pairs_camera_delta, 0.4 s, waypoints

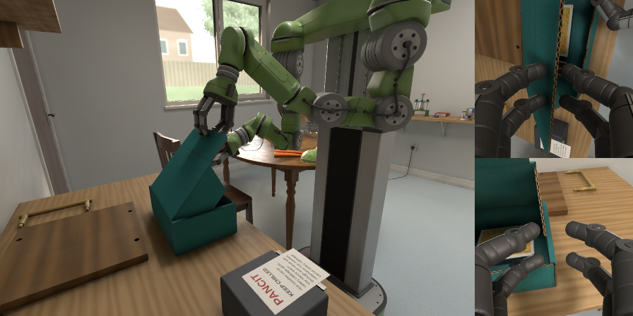R -124 5 750, -84 48 -26, -41 -24 88, 24, tips 18 -21 145, 18 19 145, -18 20 145, -18 -19 144. L -77 -69 616, -31 95 4, 77 22 60, 12, tips 18 14 146, 18 -14 146, -18 -15 147, -18 14 146. Base. Camera 352, -4 -96 -28

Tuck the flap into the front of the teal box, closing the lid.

R: position x=-67 y=-10 z=+26 rotation rx=+7.1 ry=+3.5 rz=-14.7 grip=+54 thumb thumb_x=+1 thumb_y=-26 thumb_z=+2 index index_x=+0 index_y=+28 index_z=+2 middle middle_x=+0 middle_y=+27 middle_z=+2 ring ring_x=+0 ring_y=-28 ring_z=+2 | L: position x=+0 y=+3 z=+2 rotation rx=+0.0 ry=+0.0 rz=-0.1 grip=+1 thumb thumb_x=+0 thumb_y=+0 thumb_z=+0 index index_x=+0 index_y=+0 index_z=+0 middle middle_x=+0 middle_y=+2 middle_z=-1 ring ring_x=+0 ring_y=+0 ring_z=+0 | base forward=+0 left=+0 turn_left=+0.0
